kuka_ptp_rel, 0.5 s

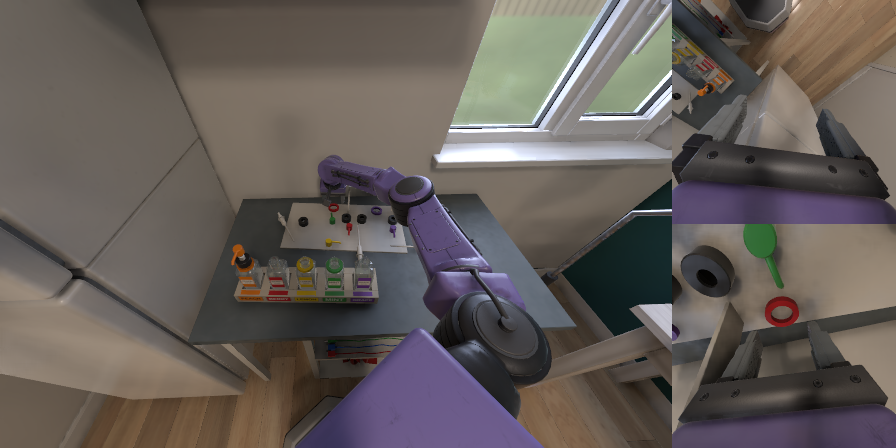R joints 88 41 69 44 -73 -69 69, 689 -486 52, 27 -25 -93, 66 75 -1, 62. L joints 170 39 50 86 27 -152 100, 380 249 533, 0 0 -100, 0 100 0, 94. Torso joints 716. Base. Head -38 46. Camera 114 -49 653, 55 -43 -72, -61 -79 0

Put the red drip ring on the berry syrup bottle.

R: PTP_REL {A1 -0.54, A2 -0.48, A3 -0.17, A4 -0.66, A5 0.07, A6 0.59, A7 -0.25}
L: PTP_REL {A1 -0.09, A2 -0.05, A3 0.02, A4 -0.08, A5 -0.03, A6 0.00, A7 -0.04}
